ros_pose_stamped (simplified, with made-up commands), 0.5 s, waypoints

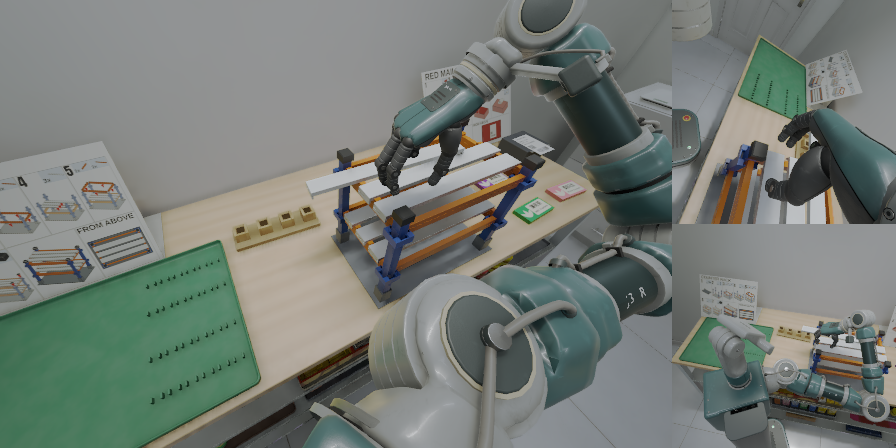R 175 -403 1185, -1 1 -100, 68 73 0, 51, tips 15 14 124, 23 80 125, 6 80 125, -10 40 66, -22 40 59. Base. Head -56 48. Camera 94 -71 1444, 38 -55 -74, -83 -56 0
pose: {position: {x: 0.1753, y: -0.4035, z: 1.1850}, orientation: {x: -0.368, y: -0.930, z: -0.005, w: 0.007}}
gripper: {position: 0.0512}
thumb: {thumb_x: 0.0147, thumb_y: 0.0135, thumb_z: 0.1241}
index: {index_x: 0.0234, index_y: 0.0798, index_z: 0.1254}
middle: {middle_x: 0.0064, middle_y: 0.0796, middle_z: 0.1252}
ring: {ring_x: -0.0099, ring_y: 0.0401, ring_z: 0.0660}
little: {little_x: -0.0218, little_y: 0.0395, little_z: 0.0590}
base: {forward: 0.0000, left: 0.0000, turn_left: 0.000}
head: {pan: -0.973, tilt: 0.836}

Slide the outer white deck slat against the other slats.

pose: {position: {x: 0.1881, y: -0.4777, z: 1.1875}, orientation: {x: -0.623, y: -0.782, z: 0.005, w: -0.004}}
thumb: {thumb_x: 0.0149, thumb_y: 0.0130, thumb_z: 0.1240}
index: {index_x: 0.0234, index_y: 0.0800, index_z: 0.1254}
middle: {middle_x: 0.0063, middle_y: 0.0803, middle_z: 0.1251}
ring: {ring_x: -0.0100, ring_y: 0.0400, ring_z: 0.0658}
little: {little_x: -0.0216, little_y: 0.0395, little_z: 0.0591}
base: {forward: 0.0001, left: -0.0001, turn_left: 0.000}
head: {pan: -0.972, tilt: 0.836}
